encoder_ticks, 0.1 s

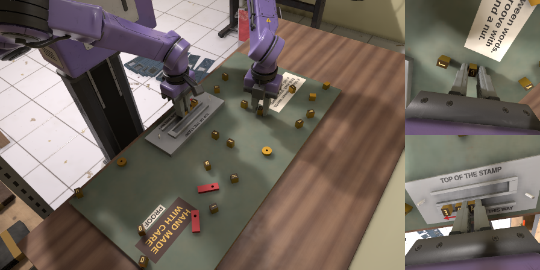R joints 122 7 51 113 -51 -58 -81, 374 -1 50, 0 0 -100, 3 -100 0, 13. L joints 108 27 50 87 -50 -72 -7, 549 151 33, 0 0 -100, 97 26 0, 22. Torso joints 713. Camera 871 -423 687, -46 46 -76, 76 64 -8
3440,2128,2626,3330,1467,1392,1125,13,3281,2355,2618,3038,1483,1232,1974,22,713

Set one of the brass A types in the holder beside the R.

3433,2113,2631,3314,1473,1390,1126,6,3281,2354,2619,3036,1484,1232,1973,22,713
